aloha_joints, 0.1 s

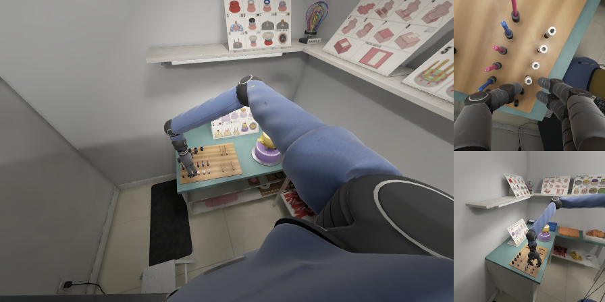R joints 84 22 -116 84 -67 1 -31, 770 -116 66, -10 -6 -99, -99 -6 11, 28, tips 0 -26 176, 15 25 178, -15 24 178. Torso joints 914. Base. Camera 130 -44 909, 60 -32 -73, -48 -88 0
[1.470, 0.378, -2.022, 1.459, -1.173, 0.019, -0.545, 0.18, 0.000, -0.026, 0.176, 0.015, 0.025, 0.178, -0.015, 0.024, 0.178, 0.914, 0.000, 0.000, 0.000]

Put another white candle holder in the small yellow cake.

[1.463, 0.375, -2.024, 1.450, -1.166, 0.015, -0.550, 0.14, 0.000, -0.021, 0.176, 0.015, 0.020, 0.178, -0.015, 0.019, 0.178, 0.914, 0.000, 0.000, 0.000]
